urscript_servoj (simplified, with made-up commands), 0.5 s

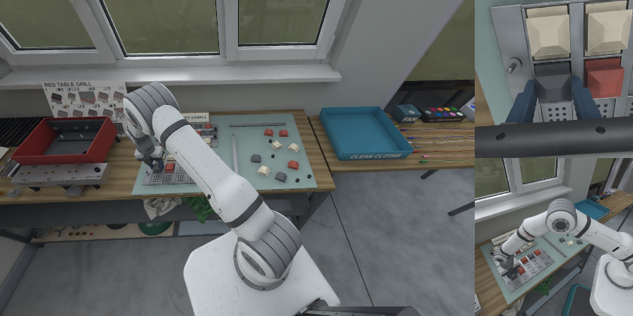R joints -20 58 81 0 41 45, 649 218 37, 0 -1 -100, -42 -91 1, 39. Torso joints 549. Base. Head -27 52. Camera -9 116 793, 55 -28 -79, -46 -89 0
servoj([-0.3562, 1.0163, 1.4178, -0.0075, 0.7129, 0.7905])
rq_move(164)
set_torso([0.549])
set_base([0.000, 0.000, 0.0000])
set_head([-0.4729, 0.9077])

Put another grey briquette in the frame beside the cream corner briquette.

servoj([-0.3542, 1.0197, 1.4184, -0.0058, 0.7095, 0.7865])
rq_move(129)
set_base([0.000, 0.000, 0.0002])
